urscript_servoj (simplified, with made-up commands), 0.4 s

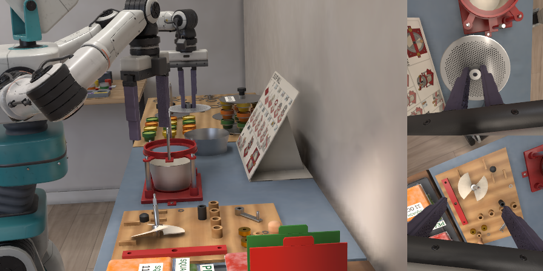R joints 120 75 -87 119 -66 114 -89, 326 -339 268, 0 0 -100, 66 75 0, 110. L joints 113 24 -103 77 -69 92 -51, 519 129 217, -1 0 -100, -98 22 1, 21. Torso joints 375. Base. Camera 150 -1562 571, 23 94 -26, 97 -25 -4
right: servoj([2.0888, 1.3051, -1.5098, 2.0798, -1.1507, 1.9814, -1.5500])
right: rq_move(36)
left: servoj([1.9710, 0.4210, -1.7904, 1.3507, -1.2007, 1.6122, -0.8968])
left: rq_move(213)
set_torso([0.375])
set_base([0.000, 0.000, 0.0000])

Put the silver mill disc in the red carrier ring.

right: servoj([2.0891, 1.3064, -1.5093, 2.0807, -1.1504, 1.9812, -1.5503])
left: servoj([2.0160, 0.2617, -1.7198, 1.3861, -1.1190, 1.6414, -0.6876])
left: rq_move(255)
set_base([0.000, 0.000, -0.0004])
